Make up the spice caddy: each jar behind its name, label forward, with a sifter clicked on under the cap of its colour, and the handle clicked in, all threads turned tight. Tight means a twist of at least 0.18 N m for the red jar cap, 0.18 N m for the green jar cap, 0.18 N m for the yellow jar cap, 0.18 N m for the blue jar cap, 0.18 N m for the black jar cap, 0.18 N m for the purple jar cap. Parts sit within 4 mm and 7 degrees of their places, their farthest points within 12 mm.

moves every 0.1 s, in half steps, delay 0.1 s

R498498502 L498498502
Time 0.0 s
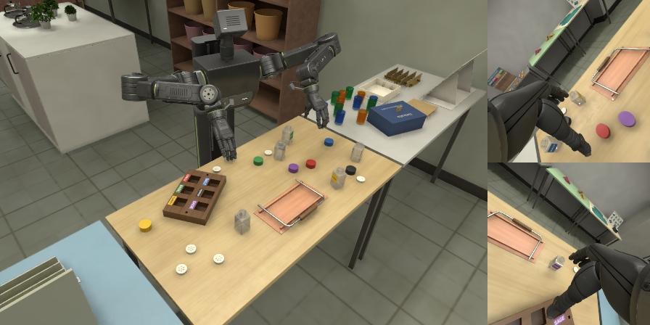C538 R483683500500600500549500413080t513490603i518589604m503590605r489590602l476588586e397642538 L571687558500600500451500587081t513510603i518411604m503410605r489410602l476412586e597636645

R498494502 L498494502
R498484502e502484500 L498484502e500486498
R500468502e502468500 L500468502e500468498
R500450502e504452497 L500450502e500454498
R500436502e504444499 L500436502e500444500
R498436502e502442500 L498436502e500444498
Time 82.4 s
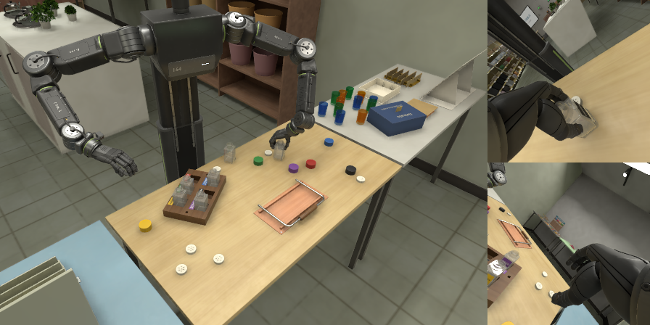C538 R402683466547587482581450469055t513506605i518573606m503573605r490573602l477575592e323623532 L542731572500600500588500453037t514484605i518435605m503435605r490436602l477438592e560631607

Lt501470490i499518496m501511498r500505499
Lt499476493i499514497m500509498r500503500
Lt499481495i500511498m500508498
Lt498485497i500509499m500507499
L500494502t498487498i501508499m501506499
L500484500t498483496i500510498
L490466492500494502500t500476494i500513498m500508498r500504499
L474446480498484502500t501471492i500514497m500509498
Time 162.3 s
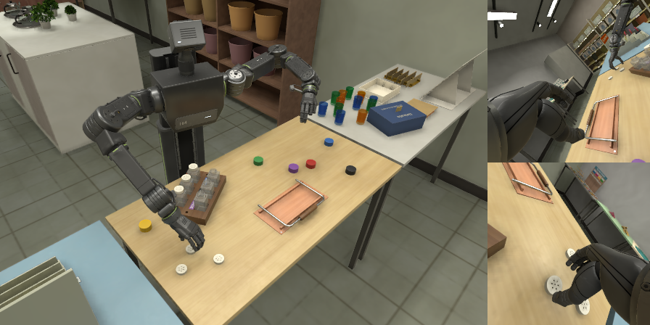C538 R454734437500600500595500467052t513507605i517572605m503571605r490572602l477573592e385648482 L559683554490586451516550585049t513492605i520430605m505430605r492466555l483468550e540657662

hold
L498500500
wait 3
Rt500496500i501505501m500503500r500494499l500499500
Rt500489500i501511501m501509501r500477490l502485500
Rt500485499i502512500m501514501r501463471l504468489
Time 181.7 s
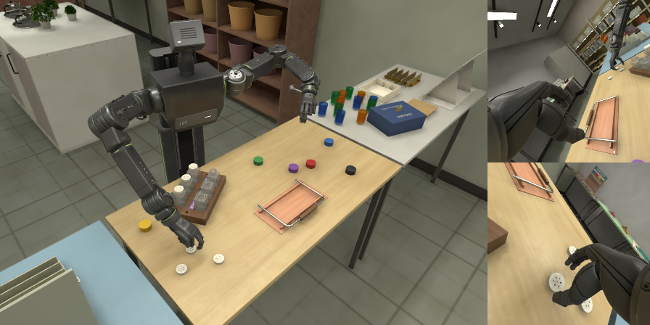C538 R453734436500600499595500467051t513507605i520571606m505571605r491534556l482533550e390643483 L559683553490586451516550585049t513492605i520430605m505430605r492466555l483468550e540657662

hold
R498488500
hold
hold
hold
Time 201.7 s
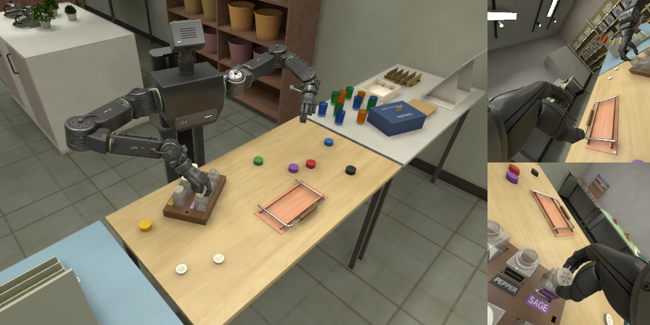C538 R459719481500600500595500467031t513517605i520560605m505560605r492536547l482534543e363660486 L559683553490586451516550585049t513492605i520430605m505430605r492466555l483468550e540657662

Rt500499500i500501500m500501500r500499501
R498506500t500499500i500502500m500502500
Rt500498500i500502500m500503500
Rt500497500i500503500m500504500
Rt500493500i500507500m500507500r500500502l501499502
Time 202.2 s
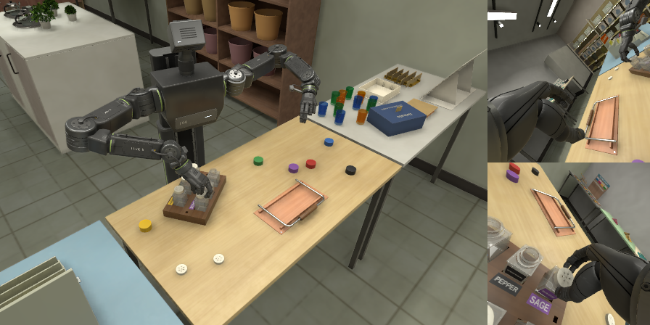C538 R459720481500600500595500467036t513514605i520563605m505564605r492535549l482534544e363660486 L559683553490586451516550585049t513492605i520430605m505430605r492466555l483468550e540657662

Rm500506500r500500503
Rl500499502
R498498502t500499500
Rr500500502l500500501
Rl500500501
R498496500l500500501
R498488500r500500502l500500501
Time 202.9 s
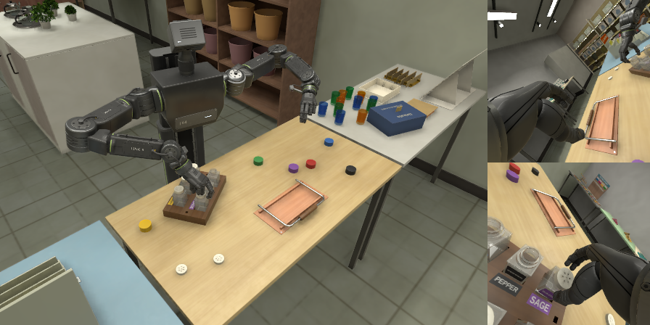C538 R459720481500600500595500467048t512509605i520569605m505570605r492534553l482533548e363660486 L559683553490586451516550585049t513492605i520430605m505430605r492466555l483468550e540657662

R499478494t500498500i500502500m500502500l500500501
R506470479l501500501
R513470457500498500500r500500501l501500501
R524486427500496500500l500500501
R534506401500494500500r500499501l500500501e546498482
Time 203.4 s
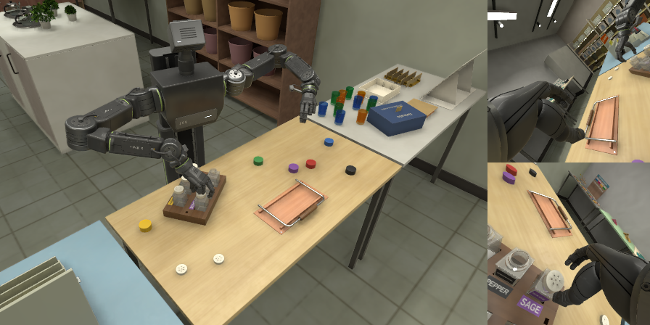C538 R461716474500600501595501469051t512507605i520571605m505571605r492534555l482533549e365658486 L559683554490586451516550585049t513492605i520430605m505430605r492466555l483468550e540657662

R538526382500494498500e559508478
R541536373500494498500
R542542369498494498500
R544544369498494498500
R544546367498492498500
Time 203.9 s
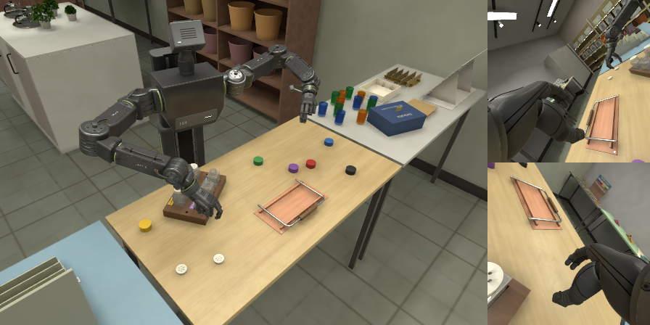C538 R470722451500600501596500473051t512507605i520571605m505571605r492533556l482533550e379663481 L559683553491587451516550585049t513492605i520430605m505430605r492466555l483468550e540657662

R543546371
R537544384498494500500
R530542403
R521538435498496500500
R512532463
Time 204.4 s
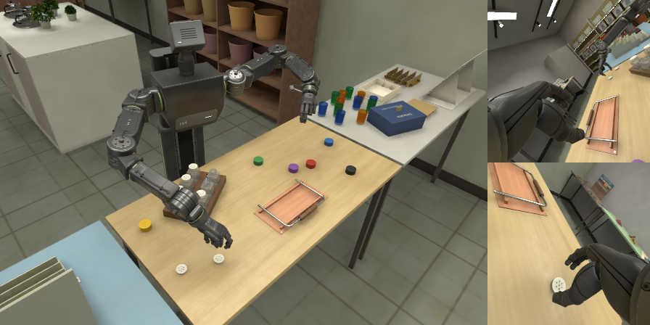C538 R477731429500600501597501477051t512507605i520571605m505571605r492533556l482533550e399674480 L559683553490587451516550585049t513492605i520430605m505430605r492466555l483468550e540657662

R503522483
hold
hold
hold
hold
R498508500
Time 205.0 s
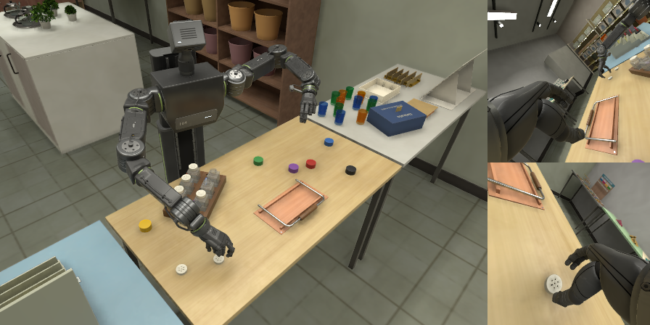C538 R478734426500600501597501477051t512507605i520571605m505571605r492533556l482533550e403677480 L559683553490586451516550585049t513492605i520430605m505430605r492466555l483468550e540657662

R498516500
R498534500
R498546500t500502500i500497500m500497500e515522507
R496546501t500507500i500491500m500492500e515522506
R496536501t500511500i500488500m500488500
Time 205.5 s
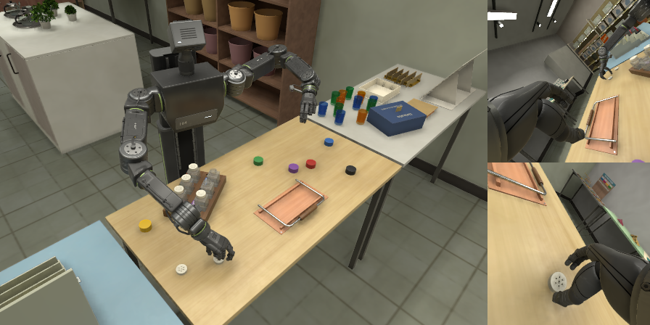C538 R478741426500600501597500477042t513511605i520565605m505566605r492533556l482533550e405680481 L559683553490586451516550585049t513492605i520430605m505430605r492466555l483468550e540657662

R496522501t500511500i500495500m500490500
R498510500t500504500i500495500m500495500
Rt500500499i499499500m500499500
Rt501516496i499491498m500493497r500500499l500500499
Rt503532488i498484495m499486494r500500497l500500498
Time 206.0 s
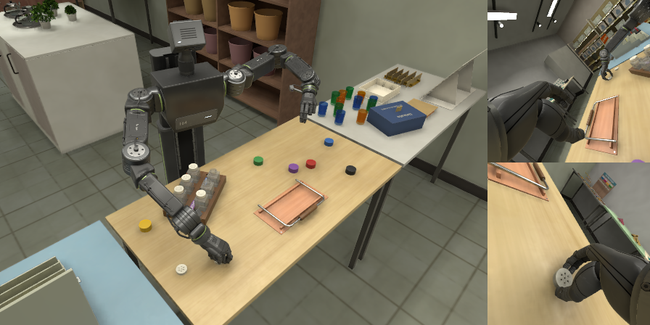C538 R478743426500600501597500477030t512517604i520560605m505559605r492533555l482533549e406681481 L559683554490586451516550585049t513492605i520430605m505430605r492466555l483468550e540657662

Rt505541482i498479493m499481492l501500498
Rt505538483m499482493l501501498
Ri497479493r500500498l501501498
Rt505533487i497482495m500484494r500500498
Rt504527491i497485496m500487496r500500498l500500498
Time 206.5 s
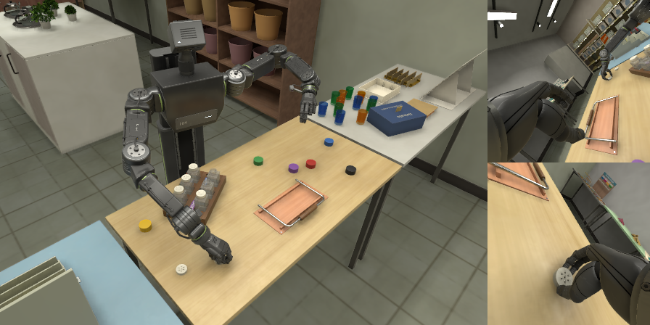C538 R478743426500600501597500477027t512519604i520560605m505558605r492533552l483534546e406681481 L559683554490586451516550585049t513492605i520430605m505430605r492466555l483468550e540657662

Rt503519495i498489498m500491498r500500498l500500498
Rt502514497i499492498m500494498r500500498
R496494503t501508499i499494499m500496499r500500498l500500498
R497482505t500506499i499495499m501498499r500501498
R494464521500496498500t501508498r500501499l500501499
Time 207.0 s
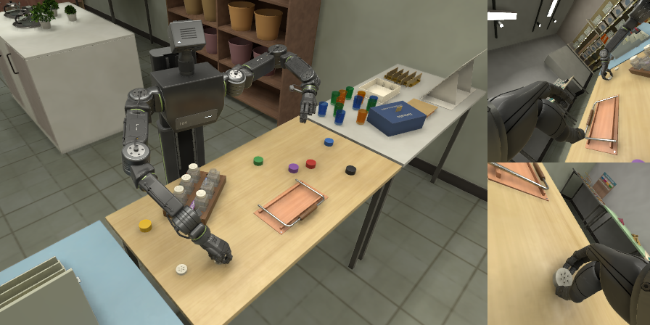C538 R478742426500600501597501477030t512517605i520560605m505559605r492534548l482534543e405681481 L559683553490586451516550585049t513492605i520430605m505430605r492466555l483468550e540657662

R490446546500490498500t501514497i499493498m500495498
R481436580500482498500t502521495i499489498m500491498r499501500
R475430612500476500500t503529491i499484496m499487496e406442494
R470430633500472500500t503531489i498483495m499486495r500501499e401438501
R470430643502472500500t503528491i498484495m499488495r500501499
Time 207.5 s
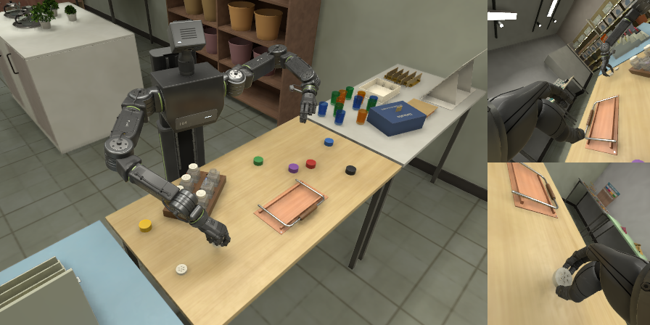C538 R475731441500600499599500489028t512518604i521559605m505558605r491535548l482535543e389671479 L559683553490586451516550585049t513492605i520430605m505430605r492466555l483468550e540657662

R469430647502470500500t502523493i498487496m500490496
R469430649502470502500t502519495i499489497m501492497r500501499
R469430649502468502500t501516496i499492498m501495498
R469430647502468502500t501512498i499493499m500496499e448466515
R468430646504468501500t501510498i499494499m500496499e454464516
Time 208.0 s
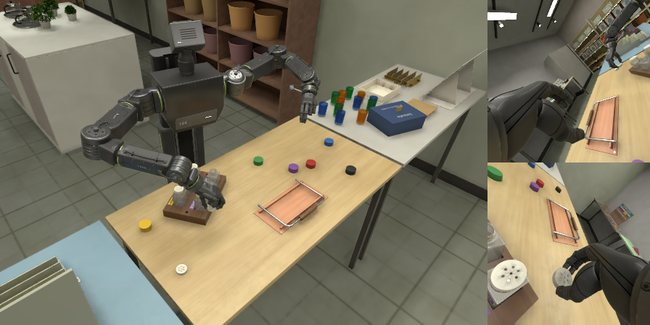C538 R469717470500600499600500509029t512518604i521560605m506559605r492536547l482535543e374663482 L559683553490586451516550585049t513492605i520430605m505430605r492466555l483468550e540657662

R468432644502470500500e462462517
R472448633502472500500
R475468614502476500500t502513497i498492498m500495498
R482494584502482502500t502515497i498491498m499494498
R487514553502488502500t502517496i498490498m499493498
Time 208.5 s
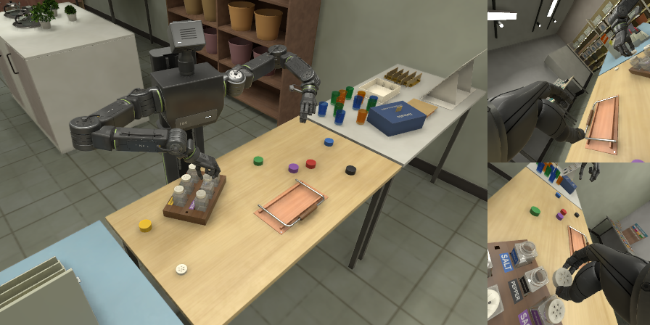C538 R464708495500600499596500526029t512517604i520559605m505558605r492536547l482535543e368658485 L559683554490586451516550585049t513492605i520430605m505430605r492466555l483468550e540657662

R493520528t502520495i499489497m500492497
R496516511
hold
hold
hold
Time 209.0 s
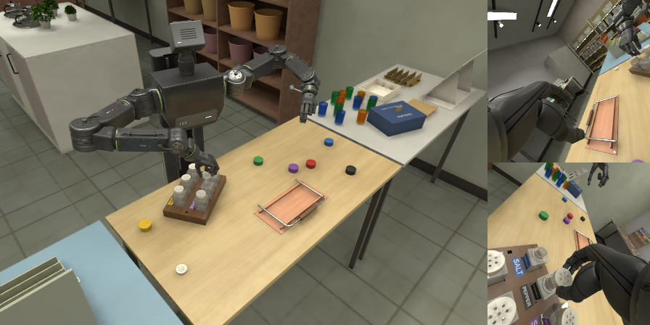C538 R463711498500600500596500529028t512517604i520559605m506558605r492536547l482535543e368659484 L559683553490586451516550585049t513492605i520430605m505430605r492466555l483468550e540657662

hold
R498506502
R498512502
R498522502
R498528502
R498532502
R498534502
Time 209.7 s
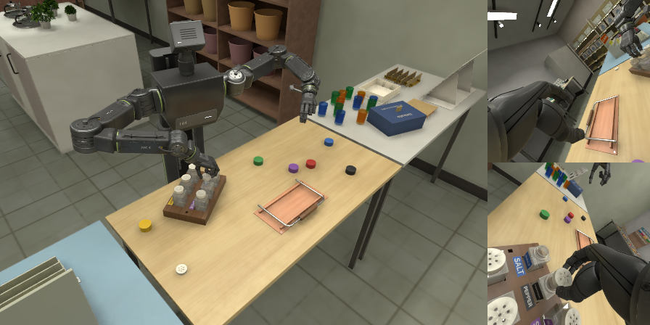C538 R463714498500600500596500529028t512517604i520559605m506558605r492536547l482535543e369661484 L559683553490586451516550585049t513492605i520430605m505430605r492466555l483468550e540657662

R498530500
R498524500
hold
hold
hold
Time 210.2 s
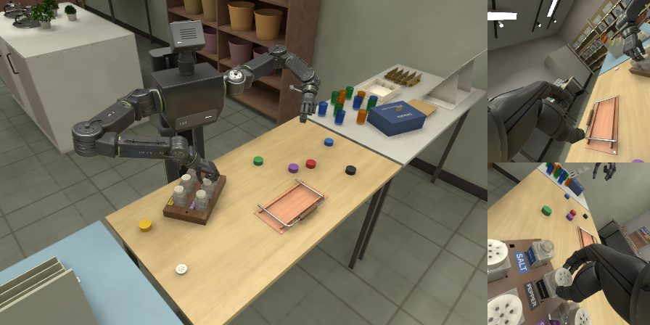C538 R464719498500600500596500529028t512517604i520559605m506558605r492536547l482535543e369663484 L559683553490586451516550585049t513492605i520430605m505430605r492466555l483468550e540657662

hold
Rt501510498i499495499m500497499
Rt501500500i500500501m500499500
Rt500499500i500501500m500501500
Rt500499500i500501500m500501500
Rt500498500i500502500m500502500
Rt500498500i500503500m500503500
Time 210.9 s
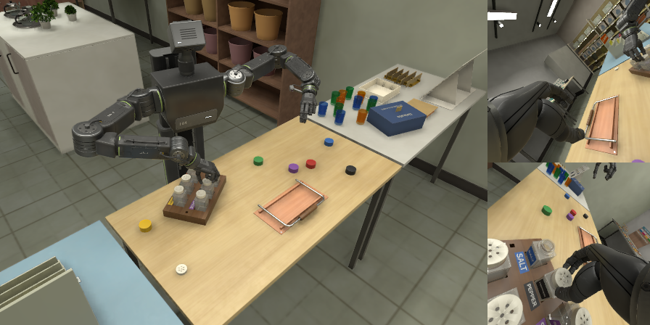C538 R464719498500600500596500529033t513515605i520561606m506560605r492536547l482535543e369663484 L559683553490586451516550585049t513492605i520430605m505430605r492466555l483468550e540657662

Rt500494500i500507500m500508500r500499503l500499501
Rt500496500l500498504
Rr500498506l500499503
hold
Rr500500503l500500501
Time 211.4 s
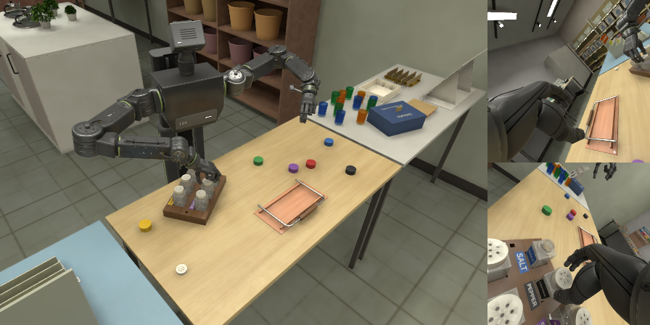C538 R464719498500600500596500529045t512510605i520568606m506568605r492534552l482534546e369663484 L559683553490586451516550585049t513492605i520430605m505430605r492466555l483468550e540657662

Rr500500502l500500501
Rr500500502l500500501
Rl500500501
R498496502l500500501
R498492502l500500501
R499484504500500498500l501499502
R503478506501500496500
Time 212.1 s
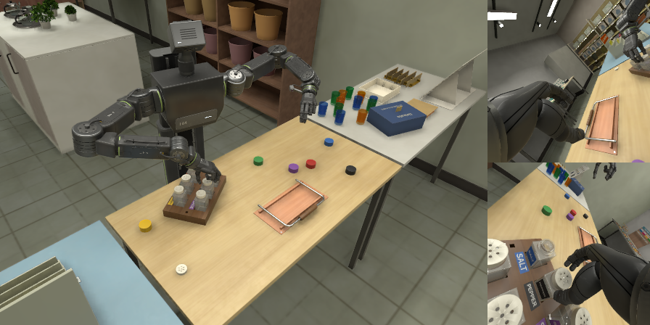C538 R464719498500600500596500529045t512510605i520568606m506568605r492534555l481533548e369663484 L559683553490586451516550585049t513492605i520430605m505430605r492466555l483468550e540657662

R510474508503500491500
R516476509504500487500
R522482510505500483500e504498499
R526494510506500479500e506508499
R526502508507500481500
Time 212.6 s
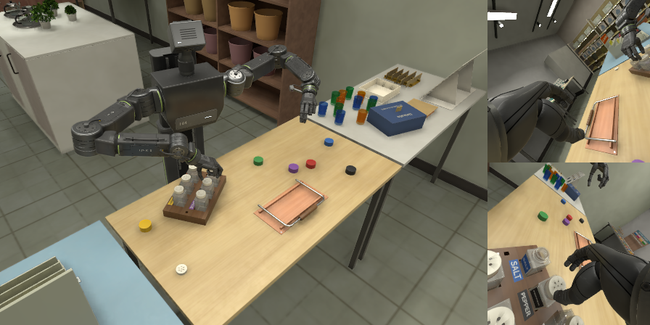C538 R467715500507600502595493529045t512510605i520568606m506568605r492534555l482533550e369662484 L559683553490586451516550585049t513492605i520430605m505430605r492466555l483468550e540657662

R517508507
R509512505503500491500
R503516504
R500520502
R498524500t500501500
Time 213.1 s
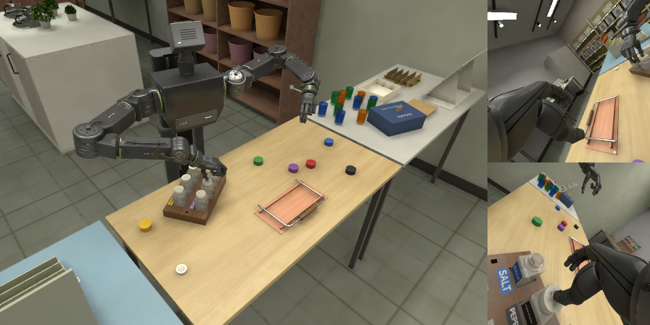C538 R470716501515599505595485529046t512510604i520568606m506568605r492534555l482533550e370665484 L559683554490586451516550585049t513492605i520430605m505430605r492466555l483468550e540658662

R498526500
hold
R498520500
R500512500t502501501
R500502500
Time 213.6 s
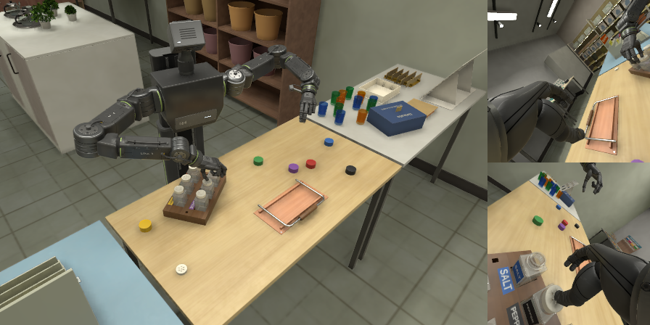C538 R470717501513599504595486529045t511511604i520568606m506568605r492534555l482533550e370664483 L559683554490586451516550585049t513492605i520430605m505430605r492466555l483468550e540658662

R500492500
R492486499500500500500t502501501
R479484496497500509500t502501501
R470488493495500517500t501500500
R466500492493500519500t499500500
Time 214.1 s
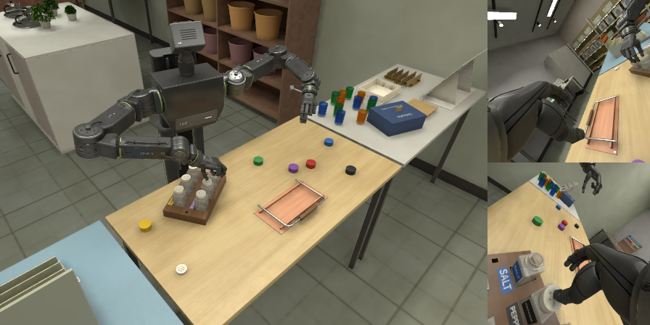C538 R469715500511599504595488529044t514511605i520568606m506568605r492534555l482533550e369663484 L559683553490586451516550585049t513492605i520430605m505430605r492466555l483468550e540658662

R470512493495500517500
R477522494494500515500
R485526496t500505500i499495500m500495501
R492526499m500495501
R496522501t500505500i500494500m500495500
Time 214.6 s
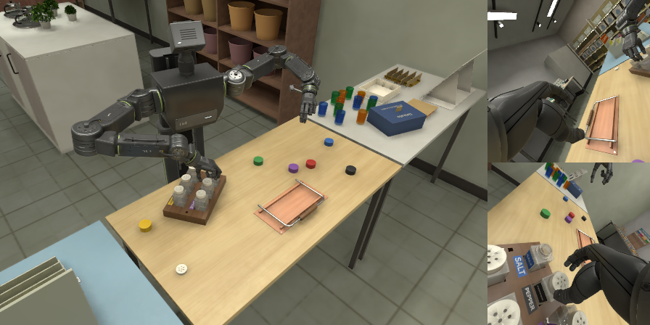C538 R464719499500600500596500529038t513514605i520564606m506564606r492534555l482533550e369663484 L559683553490586451516550585049t513492605i520430605m505430605r492466555l483468550e540658662

Rt500500499i500498499
Rt500511498i500495499m499495498
R498502500t502525493i499488497m499489496r500500498l500501498
R498498500t504538485i498482495m499483493l500500498
R498496500i498482494m500483493r500500497l501500498
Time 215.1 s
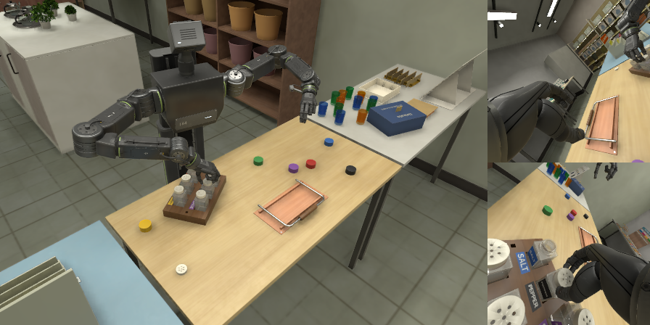C538 R463720499500600500596500529028t512519604i520560605m505560604r492534554l482533548e369664484 L559683553490586451516550585049t513492605i520430605m505430605r492466555l483468550e540658662

R498492502t504534486i498481494m500482493l501500498
R498488502t504529490i498484496m500485495r500500498e500490500
R498488502t503523493i498488497m500488497r500500498l500500498e500488500
Rt502517496i498492498m500492498r500500498l500500498
Rt502512498i498494499m500494499r500500498
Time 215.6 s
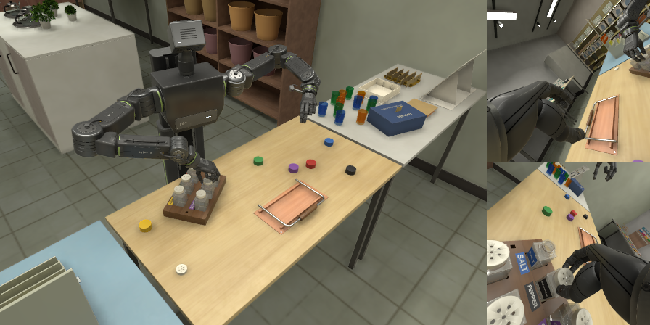C538 R463719499500600500596500529029t512519604i521560605m505560605r492534551l482533545e369662484 L559683553490586451516550585049t513492605i520430605m505430605r492466555l483468550e540657662

Rt502507499i498496499m500496499r500500498l500501498
Rt502507499i499497499m500497499r500501498
Rt501505499
Ri499497500m500498499r499501500l500501501
Rt500509498i499495499m500496499
Rt501515497i499493499m500493498r500501500
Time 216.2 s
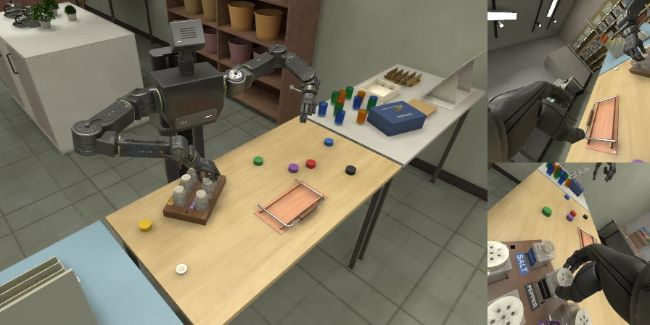C538 R464719499500600500596500529030t513517604i520560605m505560605r491535549l482535544e369662484 L559683553490586451516550585049t513492605i520430605m505430605r492466555l483468550e540657662

R498502500t501518496i499491498m500492498r500501499l500500499
R498506500t501513497i499493498m500494498l500500499
R498510500t500504499i500498499m500498499
R498510500t500499500i500501500m500501500r500499501l500500501
Rt500498500i500502500m500502500
R498504502t500498500i500502500m500502500
